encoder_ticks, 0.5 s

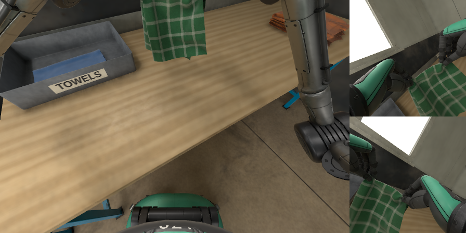R joints 62 26 -30 120 20 -72 40, 607 -60 307, 62 29 -73, 73 11 67, 0, tips 19 39 125, 22 52 126, 7 47 125, -13 47 121, -28 49 109. L joints 77 45 -48 121 27 -62 59, 606 74 308, 62 -30 -72, -73 10 -67, 0, tips 17 -40 125, 20 -54 127, 4 -49 126, -13 -47 122, -27 -49 109. Torso joints 181. Base. Head 0 45. Camera 167 0 412, 55 0 -83, 0 -100 0
2752,2344,1711,3412,2272,1233,2501,0,19,39,125,22,52,126,7,47,125,-13,47,121,-28,49,109,2925,2565,1503,3423,2358,1341,2721,0,17,-40,125,20,-54,127,4,-49,126,-13,-47,122,-27,-49,109,181,0,0,2048,2049,2557

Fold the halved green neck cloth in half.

2754,2344,1711,3412,2274,1231,2501,0,21,77,103,18,26,113,5,38,120,-13,47,122,-28,49,109,2928,2565,1503,3423,2361,1340,2720,0,17,-60,118,19,-38,120,5,-44,123,-13,-47,122,-27,-49,109,179,0,0,2048,2048,2557
